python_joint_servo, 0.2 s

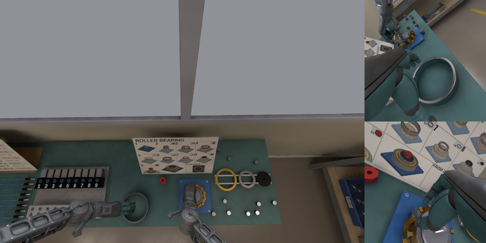R joints -28 6 -45 83 -62 -48 88, 182 -24 70, 0 1 -100, 99 -14 0, 19, tips 16 23 125, 16 69 126, 6 45 64, -10 43 57. L joints -5 68 -73 93 -44 17 45, 98 321 98, 0 0 -100, -2 100 0, 96, tips 15 30 113, 21 -123 113, 4 -123 114, -13 -124 111. Torso joints 752. Base. Head 0 69. Camera 216 0 1030, 36 0 -93, 0 -100 0
right.servo_j([-0.483, 0.106, -0.788, 1.443, -1.075, -0.846, 1.528])
right.gripper.move(0.019)
right.move_thumb(0.016, 0.023, 0.125)
right.move_index(0.016, 0.069, 0.126)
right.move_middle(0.006, 0.045, 0.064)
right.move_ring(-0.010, 0.043, 0.057)
left.servo_j([-0.089, 1.194, -1.272, 1.628, -0.771, 0.297, 0.789])
left.gripper.move(0.096)
left.move_thumb(0.015, 0.030, 0.113)
left.move_index(0.021, -0.123, 0.113)
left.move_middle(0.004, -0.123, 0.114)
left.move_ring(-0.013, -0.124, 0.111)
torso.move(0.752)
base.move(0.000, 0.000, 0.000)
head.move(0.002, 1.201)

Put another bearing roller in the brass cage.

right.servo_j([-0.555, 0.229, -0.821, 1.608, -1.037, -0.912, 1.545])
right.gripper.move(0.023)
right.move_thumb(0.015, 0.021, 0.124)
right.move_index(0.016, 0.073, 0.126)
right.move_middle(0.006, 0.043, 0.071)
right.move_ring(-0.010, 0.042, 0.062)
left.servo_j([-0.091, 1.193, -1.273, 1.628, -0.771, 0.295, 0.788])
left.move_index(0.021, -0.123, 0.112)
